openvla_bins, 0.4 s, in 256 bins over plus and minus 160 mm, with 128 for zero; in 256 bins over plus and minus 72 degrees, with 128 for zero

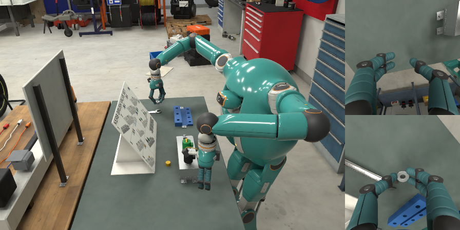R -93 -87 1761, 3 88 48, 74 -34 58, 18, tips 0 -19 145, 12 15 146, -12 17 146. L 118 231 1000, 4 87 49, 26 -48 84, 31, tips 0 24 145, 12 -24 147, -12 -24 146. Base. Camera 830, -4 -87 -49

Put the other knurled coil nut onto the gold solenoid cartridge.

146 141 64 126 80 101 6 128 128 128 128 128 128 128 128 128 128 128 128 128 128 128 62 128 128 128 128 128 128 128 128 128 128 128 128
